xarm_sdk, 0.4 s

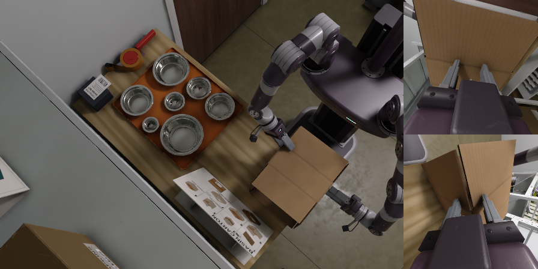R 369 -57 1052, -3 72 -69, -1 69 72, 52. L 368 199 951, 8 -100 1, 0 -1 -100, 50. Base. Camera 860 87 2649, -17 -25 -95, -69 72 -7
right.set_servo_cartesian([369.5, -56.7, 1051.6, 133.8, -0.7, -178.6])
right.set_gripper_position(469)
left.set_servo_cartesian([368.1, 199.4, 951.3, -89.5, -0.2, -175.3])
left.set_gripper_position(453)
base.move(0.0, 0.0, 0.0)

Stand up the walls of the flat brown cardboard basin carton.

right.set_servo_cartesian([369.4, -56.5, 1048.7, 130.3, -1.2, -178.8])
right.set_gripper_position(457)
left.set_servo_cartesian([368.3, 199.0, 950.5, -89.5, -0.3, -175.4])
base.move(0.1, 0.1, 0.0)
